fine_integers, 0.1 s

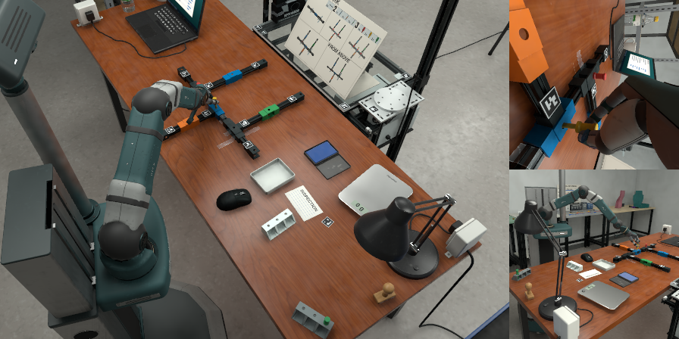R 409 657 72, 67 19 -72, -28 96 0, 0, tips 16 35 124, 17 56 126, 7 45 63. Base. Camera 237 -612 1277, 16 59 -79, 97 -25 0
40936,65712,7237,-3359,23549,1353,44,1580,3483,12419,1663,5559,12559,651,4495,6263,0,0,0

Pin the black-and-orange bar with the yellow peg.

40903,65748,7232,-3317,23532,1322,0,1748,4611,12091,1786,4440,12103,650,4494,6248,-24,0,2
